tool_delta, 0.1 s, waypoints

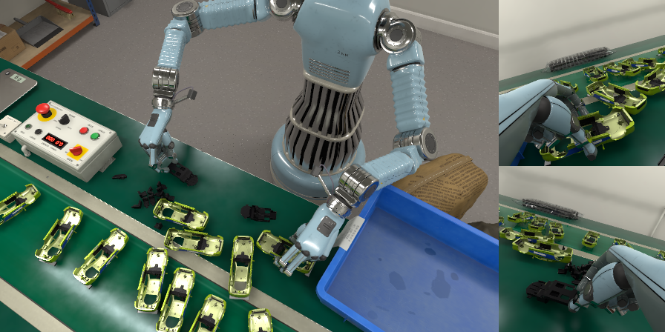R -247 860 605, 37 91 -21, -49 0 -87, 0, tips 19 72 128, 16 107 128, 6 61 79, -10 64 62, -21 61 55. L 83 863 337, -39 91 16, 47 5 88, 50, tips 16 -54 128, 25 -120 128, 7 -120 128, -10 -64 58, -22 -63 51. Camera 898, -1 82 57, 100 1 0

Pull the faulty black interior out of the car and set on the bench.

R495500511500501500500t497501500i501495499m502503499r500500501l501500500 L500500502500500500485t500484499i499513499m500513497r499500501l500501500
